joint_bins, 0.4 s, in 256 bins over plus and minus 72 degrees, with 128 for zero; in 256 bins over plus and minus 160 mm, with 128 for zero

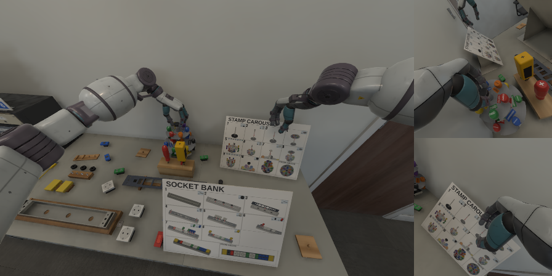R joints 142 67 -123 118 -111 55 -127, 686 -318 1088, -1 0 -100, 100 8 -1, 35, tips 21 30 153, 34 86 155, 9 86 155. L joints 95 38 -67 73 105 -78 -60, 813 167 1013, 0 0 -100, 0 100 0, 25, tips 24 -37 153, 34 -80 155, 9 -84 154. Torso joints 486. Base. Head 0 42. Camera 195 0 1457, 74 0 -67, 0 -100 0

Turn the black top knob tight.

128 128 128 128 128 128 128 76 128 128 128 128 128 128 128 128 128 128 129 128 129 127 129 130 76 127 133 128 128 124 128 128 128 128 128 128 128 128 128 128
